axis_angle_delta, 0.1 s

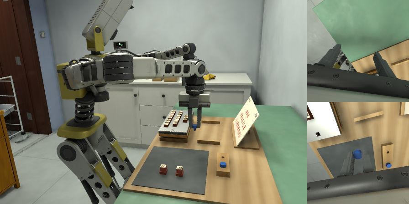R 495 -201 121, 1 -1 -100, 100 -8 1, 19. L 454 325 158, 0 0 -100, 71 -71 0, 80. Base. Camera 505 -1027 448, -19 94 -28, 98 18 -5

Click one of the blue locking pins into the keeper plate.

right position: -4.9 3.7 -0.1; rotation: 0.57 0.81 -0.11 0.5; gripper: 0.0
left position: 0.0 0.0 0.0
base: 0.0 0.0 0.0
